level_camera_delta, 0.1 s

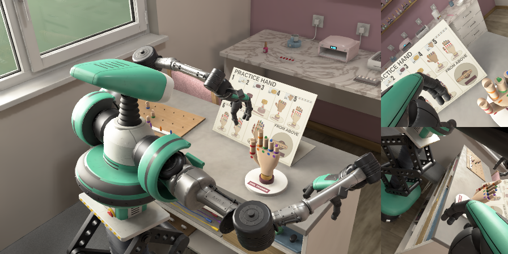R 337 861 914, 1 100 1, -70 0 71, 65, tips 15 7 124, 24 87 126, 7 87 125, -10 41 66, -21 39 60. L 148 802 1340, 4 100 1, -76 4 -65, 33, tips 14 -23 125, 23 -71 126, 7 -70 125, -10 -41 66, -22 -39 59. Base. Camera 1037, -3 52 85, 100 5 0

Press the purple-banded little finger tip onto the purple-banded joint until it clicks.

R500500499500500500501t500500500i500500500m500500500l500501499 L459511539500519502500t500500500i500499500m500500500r500500500l500499500 B500500500
